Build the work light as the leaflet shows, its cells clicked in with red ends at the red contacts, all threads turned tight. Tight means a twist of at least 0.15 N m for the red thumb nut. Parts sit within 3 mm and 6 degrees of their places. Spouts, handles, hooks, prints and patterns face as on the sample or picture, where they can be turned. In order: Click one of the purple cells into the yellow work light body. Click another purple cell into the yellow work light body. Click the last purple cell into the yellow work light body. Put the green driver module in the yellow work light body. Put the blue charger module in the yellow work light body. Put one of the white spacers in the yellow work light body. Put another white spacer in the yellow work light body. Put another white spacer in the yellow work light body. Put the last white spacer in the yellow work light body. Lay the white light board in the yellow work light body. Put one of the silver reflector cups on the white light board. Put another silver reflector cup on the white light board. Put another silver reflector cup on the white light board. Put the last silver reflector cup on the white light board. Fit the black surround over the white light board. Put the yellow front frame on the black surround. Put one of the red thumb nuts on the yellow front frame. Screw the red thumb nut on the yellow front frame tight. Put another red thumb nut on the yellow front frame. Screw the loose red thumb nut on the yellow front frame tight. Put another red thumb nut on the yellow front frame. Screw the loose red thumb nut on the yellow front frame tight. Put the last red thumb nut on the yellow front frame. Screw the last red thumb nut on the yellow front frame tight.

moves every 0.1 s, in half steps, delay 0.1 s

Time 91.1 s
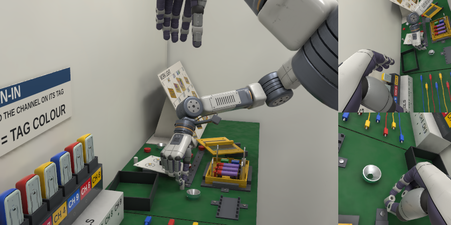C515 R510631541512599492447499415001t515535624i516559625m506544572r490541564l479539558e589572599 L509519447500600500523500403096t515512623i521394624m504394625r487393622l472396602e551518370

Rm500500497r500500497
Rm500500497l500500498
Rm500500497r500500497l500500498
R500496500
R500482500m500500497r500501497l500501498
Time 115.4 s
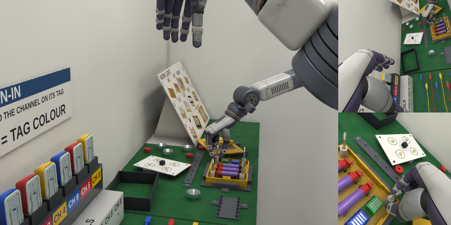C515 R541628586502599486401500486005t515532625i516559626m507545564r490541558l479541552e637554623 L509519447500600500523500403096t515512623i521394624m504394625r487393622l472396602e551518370

Rt500498500i499505500m500497504r500500504l500499504
Ri500502500m500498505r500499503l500499503
Rm500500503r500500502
Rm500500502r500500502l500500502
Rm500500502r500500502
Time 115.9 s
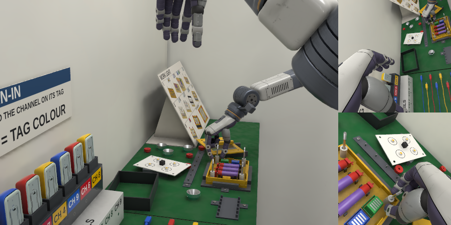C515 R541628585502599486401500486010t515529625i515565626m507543569r490541561l478540556e637554623 L509519447500600500523500403096t515512623i521394624m504394625r487393622l472396602e551518370

Rr500500502
Rm499500502r500500502l501500502
Rm499500502r500500502
R500492500t500499500i500501500m500500502r500500502
R500472500m500500502l500500501
R498446500m500501502r500499501
R494420499502498500500
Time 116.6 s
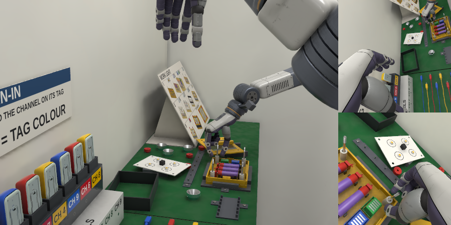C515 R541624585502599486401500486011t515528625i515566626m506543573r490541566l479540559e637553623 L509519447500600500523500403096t515512623i521394624m504394625r487393622l472396602e551518370

R479414496502486502500
R449442487506462501500
R417478481509442502500
R396508475509434504500
R389524474507432505500
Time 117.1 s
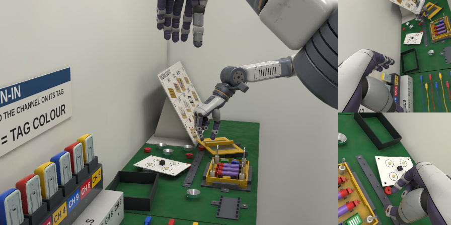C515 R529611583504600492409500459012t515528625i515566626m506543574r490540566l478540559e628550625 L509519447500600500523500403096t515512623i521394624m504394625r487393622l472396602e551518370

R389530472507432507500
R393528473508434509500
R398526474508442509500
R411524480505456507500
R434520484503474504500
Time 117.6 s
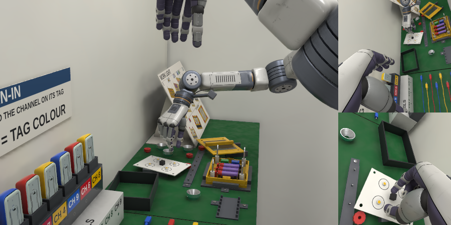C515 R502617576501600499443500418012t515528625i515566626m506543574r490540566l478540559e596563612 L509519447500600500523500403096t515512623i521394624m504394625r487393622l472396602e551518370

R460512491502490502500
R483506497502498502500
hold
R500500502
hold
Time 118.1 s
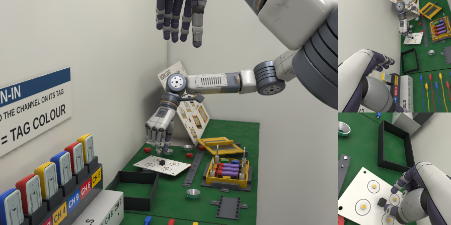C515 R495620575500600500450500413012t515528625i515566626m506543574r490540566l478540559e584564604 L509519447500600500523500403096t515512623i521394624m504394625r487393622l472396602e551518370

hold
R500510500
R500524502
R500534502
R500536500
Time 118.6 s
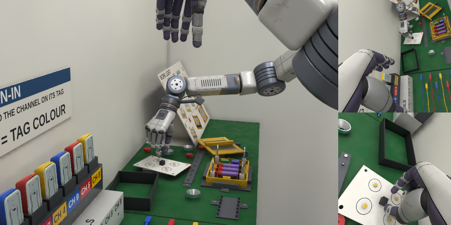C515 R495623575500600500450500414012t515528625i515566626m506543574r490540566l478540559e584564604 L509519447500600500523500403096t515512623i521394624m504394625r487393622l472396602e551518370

R500532498
R500526500
R500516502
hold
hold
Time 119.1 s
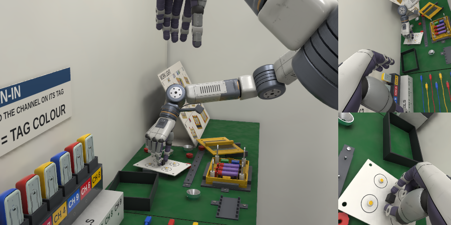C515 R495629575500600500450500414012t515528625i515566626m506543574r490540566l478540559e584567601 L509519447500600500523500403096t515512623i521394624m504394625r487393622l472396602e551518370

hold
Rt500506500i500493500
hold
Rt500506500i500493500
Rt500506500i501492500
Rt501504498i501494498
Rt501508497i502491496m500500497r500500497l501500498
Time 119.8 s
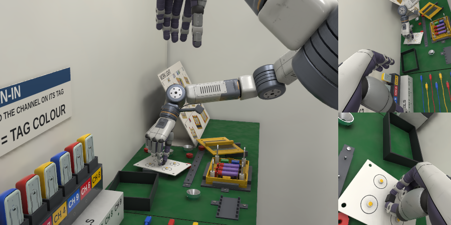C515 R495629575500600500450500414004t515533625i515560627m506543574r490540566l478540559e584567601 L509519447500600500523500403096t515512623i521394624m504394625r487393622l472396602e551518370

hold
Rt501512497i502490497m500500497r500500497l501500497
Rt501510498i501490498m500500497r500500497
Rm500500497r500500497l500500498
hold
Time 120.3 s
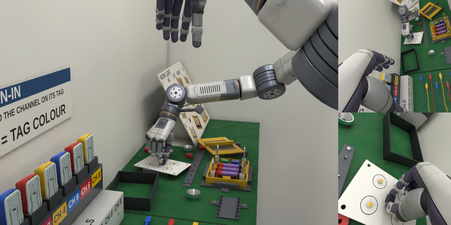C515 R495629575500600500450500414003t515533625i516559626m506544570r490540562l479540556e584567601 L509519447500600500523500403096t515512623i521394624m504394625r487393622l472396602e551518370

R500498500m500500497r500501497l500500498
R500482500
R500460500m500500497l500501498
R502430500500502500500
R508408499500506500500m500501498r500501499
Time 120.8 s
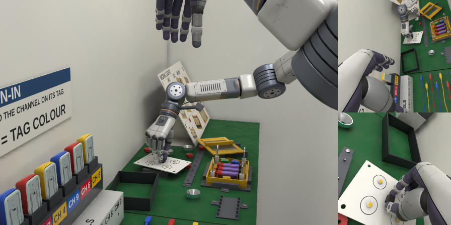C515 R495626575500600500450500414003t515533625i516559627m506544566r490540559l479540554e584566602 L509519447500600500523500403096t515512623i521394624m504394625r487393622l472396602e551518370

R530414497500526500500
R557440491500550500500
R585472486500568500500r499501499l500501499
R596490482498574500500
R604500481498576500500
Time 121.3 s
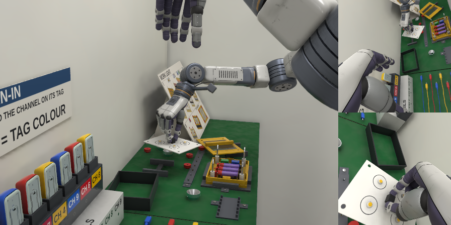C515 R505609574500600501426501432004t515533625i516559627m506545565r490542558l478541553e599562614 L508519447500600500523500403096t515512623i521394624m504394625r487393622l472396602e551518370

R604502479498576500500
R604502477498576500500
R602500479498576500500
R601500483498570500500
R597502484500560498500
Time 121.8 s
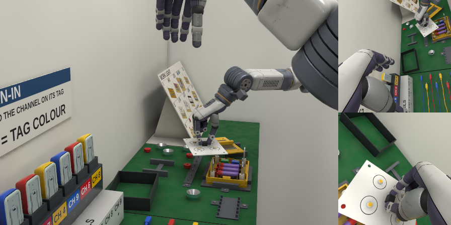C515 R531610569499600500400499491004t515533625i516559627m506545565r490542557l478542552e625564617 L509519447500600500523500403096t515512623i521394624m504394625r487393622l472396602e551518370

R579504487500540498500
R555502490500520498500
R529502495
hold
hold
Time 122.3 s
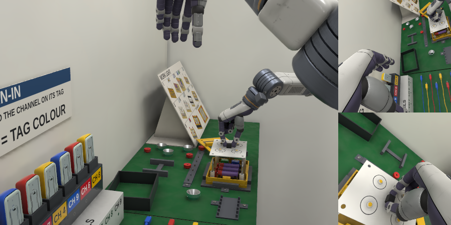C515 R548610566499600500402499521004t515533625i516559627m506545565r490542557l478542552e638566614 L509519447500600500523500403096t515512623i521394624m504394625r487393622l472396602e551518370

hold
R500510500502502500500
R502522498502504502500
R502528498
R502528498
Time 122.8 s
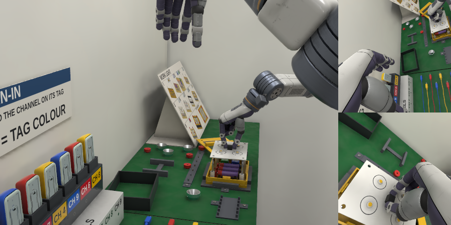C515 R548612566499600501402499522004t515533625i516559627m506545565r490542557l478542552e638568613 L509519447500600500523500403096t515512623i521394624m504394625r487393622l472396602e551518370

R500536500
R500546500
R500542500
R500530500
R500514500
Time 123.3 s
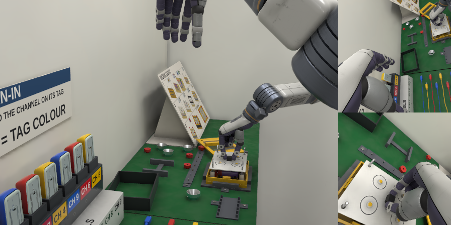C515 R548622566499600501403499522004t515533625i516559627m506545565r490542557l478542552e640570610 L509519447500600500523500403096t515512623i521394624m504394625r487393622l472396602e551518370

hold
R500500500
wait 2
Rt501505499i501495499
Rt500499500i500499500
Rt500498500i500502500
Rt500496500i499504500
Rt500494500i499508499m500500502r500500502l500500502
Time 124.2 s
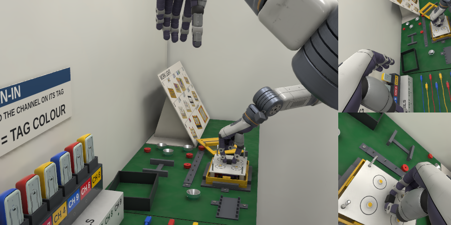C515 R548623566499600501403499522007t515531625i516560627m506545565r490542557l478542552e641571609 L509519447500600500523500403096t515512623i521394624m504394625r487393622l472396602e551518370

Rt500496499i499506499m500499505l500498504
Rt500500499i500502499m500500504r500498506l500499503
Rm500499506r500499505l501498503
Rm500499505r500500504l501499503
Rt500501500i500499500r500500502l501499503
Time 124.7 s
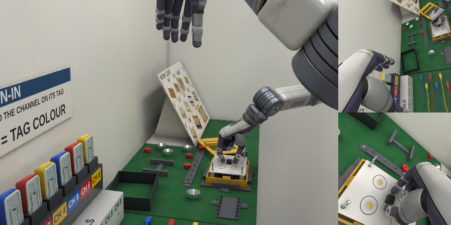C515 R548623566499600501403499522012t515528624i515566626m507544571r490540563l478540557e641571609 L509519447500600500523500403096t515512623i521394624m504394625r487393622l472396602e551518370

Rm500500502r500500502
hold
Rr500500501l500500501
R500498500t500494500i500506500
R500482500t500487500i500513500
R500460500t500488500
R497432496e484484521
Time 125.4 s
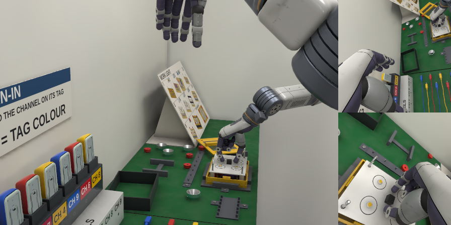C515 R548622566499600501403499522019t515523624i515571626m507543574r490541566l478539559e640571610 L509519447500600500523500403096t515512623i521394624m504394625r487393622l472396602e551518370

R492420489500498500500e471486520
R473438464498490500500e451514497
R454470437500480500500
R440502420500476498500
R436518416500476498500
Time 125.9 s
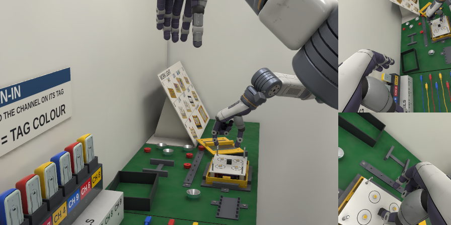C515 R544608560499600500401499516030t515516624i515578626m507543574r490541566l478539559e631572610 L509519447500600500523500403096t515512623i521394624m504394625r487393622l472396602e551518370

R438528416498478498500
R438528416498478500500
R438528416500478500500
R438528418500478500500
R443534425500482500500
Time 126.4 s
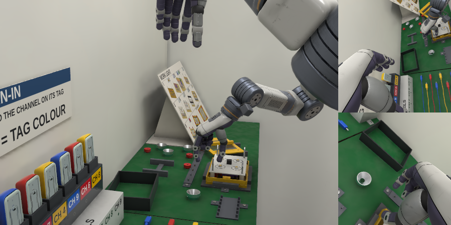C515 R528614539500600500400500496030t515516624i515578626m507543574r490541566l478539559e612584595 L509519447500600500523500403096t515512623i521394624m504394625r487393622l472396602e551518370

R454540437498486502500
R473540462
R491536485e496502491
R500522500500500500500e502498502
hold
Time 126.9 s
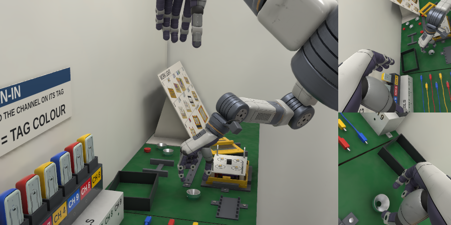C515 R518623525500600500401500486030t515516624i515578626m507543574r490541566l478539560e603587586 L509519447500600500523500403096t515512623i521394624m504394625r487393622l472396602e551518370

hold
hold
R500514500
R502526500
R502534500
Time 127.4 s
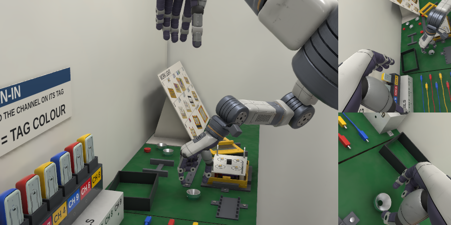C515 R518625526500600500401500486030t515516624i515578626m507543574r490541566l478539560e604587586 L509519447500600500523500403096t515512623i521394624m504394625r487393622l472396602e552518370

R500534500
R500530500
R500524500
R500514500
R500506500
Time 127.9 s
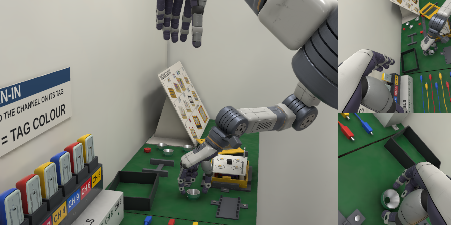C515 R519633526500600500401500486030t515516624i515578626m507543574r490541566l478539560e605588585 L509519447500600500523500403096t515512623i521394624m504394625r487393622l472396602e552518370

hold
hold
Rt500506500i500494500
hold
Ri500494500
Rt500504500i500494500
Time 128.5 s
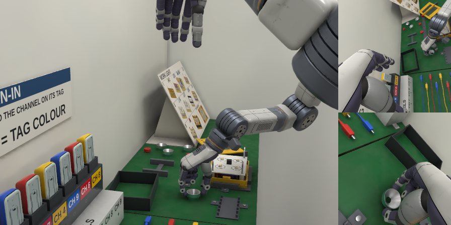C515 R519633526500600500401500486023t515520624i515573626m507543574r490541566l478539560e606588584 L509519447500600500523500403096t515512623i521394624m504394625r487393622l472396602e552518370

Rt500504500i500494500
Rt500502500i500497499
Rt501506499i501493498m500500498r500500498l501500498
Rt501507498m500500497r500500497
Rt501509498i501492498m500500497l501501497
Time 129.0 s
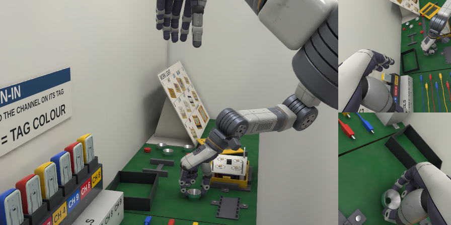C515 R519633526500600500401500486021t515521625i515570625m507543573r490541565l479539558e606588584 L509519447500600500523500403096t515512623i521394624m504394625r487393622l472396602e552518370

Rm500500497r500500497
Rt500508499m500500497r500500497l501500498
Rm500500497l500500498
Rm500500497r500500497l500500498
R500496500
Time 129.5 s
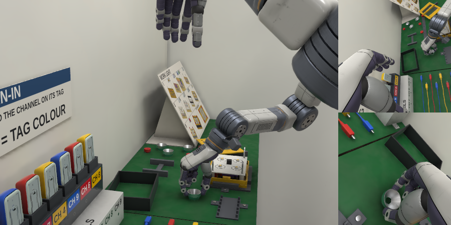C515 R519633526500600500401500486020t515521624i515570625m507543568r490540561l479540555e606588584 L509519447500600500523500403096t515512623i521394624m504394625r487393622l472396602e552518370

R500478500m500500497r500501498l500501498
R500452500
R500420500
R503400504t501508499m500501499r500501499l500501499
R515402526e484478534
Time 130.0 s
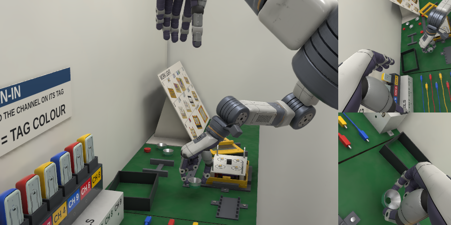C515 R519622526499600500401499486020t515521624i515570625m507544565r490541558l478541553e604587585 L509519447500600500523500403096t515512623i521394624m504394625r487393622l472396602e552518370

R531416549
R549448576
R560480593
R565496600
R565502598
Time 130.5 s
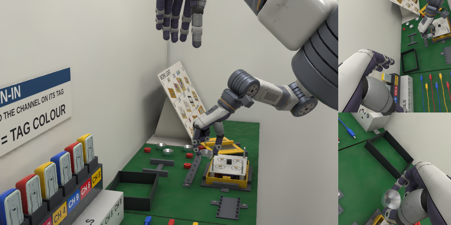C515 R529608542500600500401500486021t515521624i515570625m507544564r490542558l478542552e610580599 L509519447500600500523500403096t515512623i521394624m504394625r487393622l472396602e552518370

R557518587
R546538571
R528546542
R512542518
R500528502
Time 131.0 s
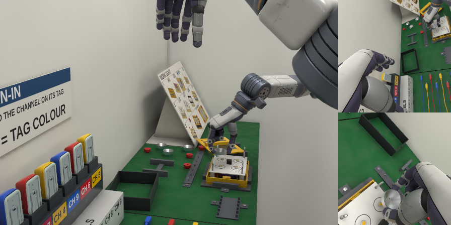C515 R540614559500600499401500486021t515521624i515570625m507544564r490542558l478542552e629567614 L509519447500600500523500403096t515512623i521394624m504394625r487393622l472396602e552518370

R500512498502500500500
hold
R500500500
hold
R500506500500500498500
R500514500497500496500
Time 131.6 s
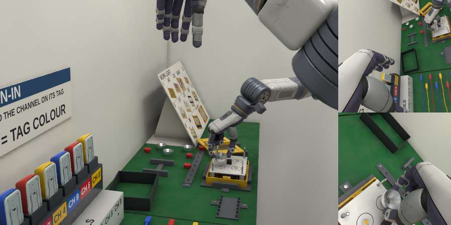C515 R540617559500600500401500486021t515521624i515570625m507544564r490542558l478542552e630568614 L509519447500600500523500403096t515512623i521394624m504394625r487393622l472396602e551518370

R500520500497500496500
R500520500
R500518500500500498500
R500514500
R500510500
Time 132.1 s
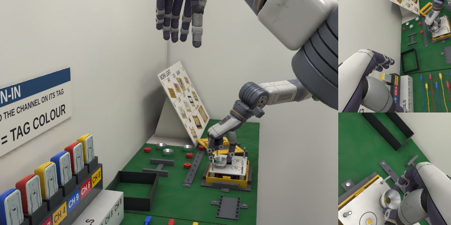C515 R540621559502600499401502486021t515521624i515570625m507544564r490542558l478542552e630569613 L509519447500600500523500403096t515512623i521394624m504394625r487393622l472396602e551518370

hold
hold
hold
Rt501504500i500497500
Rt500501500i500499500
Rt500498500i500502500
